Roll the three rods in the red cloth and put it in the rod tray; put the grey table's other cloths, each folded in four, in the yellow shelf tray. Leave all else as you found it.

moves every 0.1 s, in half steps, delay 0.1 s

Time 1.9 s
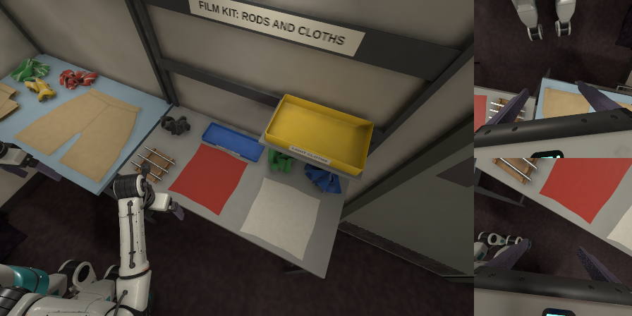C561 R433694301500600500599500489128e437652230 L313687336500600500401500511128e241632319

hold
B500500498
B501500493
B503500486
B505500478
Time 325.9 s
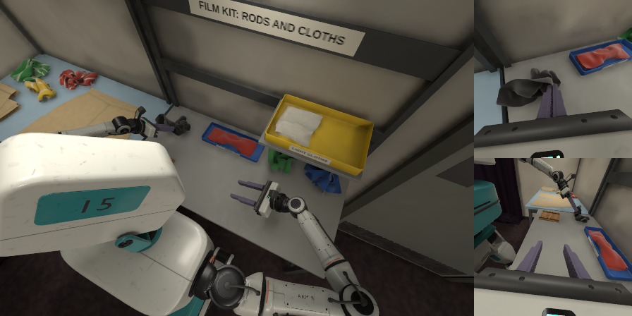C561 R498711332420542543547501588055e570660234 L415725423555570546573487433002e324655346

L501446494499516516500
L502440491499518516500
L504434491499520516500
L506430491500522518500
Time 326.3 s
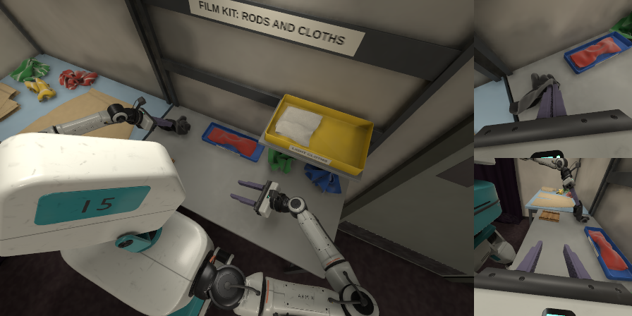C561 R498711332420542543547501588055e570660234 L416713421550577540566495425002e324653346

L510426490500524520500
L510422488500526520500
L511422485500528520500
L513422483500528520500
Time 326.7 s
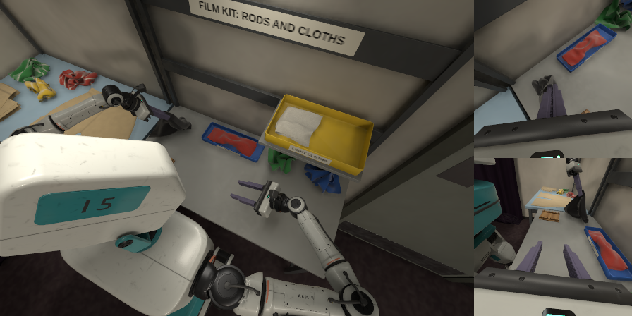C561 R498711332420542543547501588055e570660234 L418697418545584531552504414002e329647351

L516422478500528520500
L521420473499528516500
L525418471498526513500
L529418464498526511500e542452516
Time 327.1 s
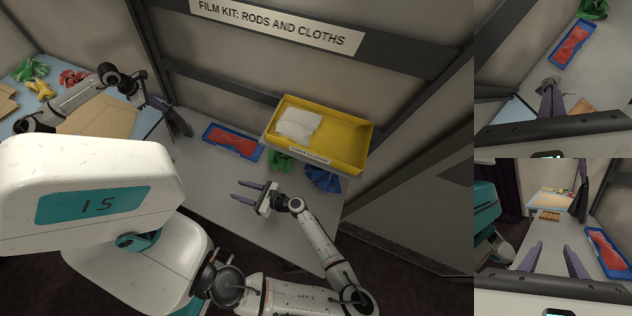C561 R498711332420542543547501588055e570660234 L421679414538590522531510405002e337639356

L533420459498528511500e545448513
L536428454498528513500
L537438452498528511500e548450507
L537450450498526511500
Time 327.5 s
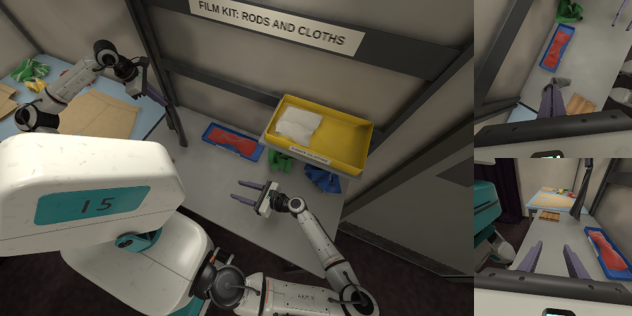C561 R498711332420542543547501588055e570660234 L428662405534593513510510401002e346629359

L535458448498526509500
L534468444500524508500
L533474440502524508500
L533478438501524506500
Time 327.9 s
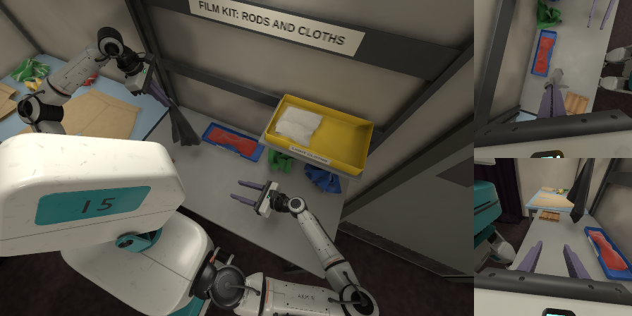C561 R498711332420542543547501588055e570660234 L436652393529595506490510401002e355621360

L531480439499522504500
L525486442499520506500
L524490446501518504500e519478494
L521494453501516504500
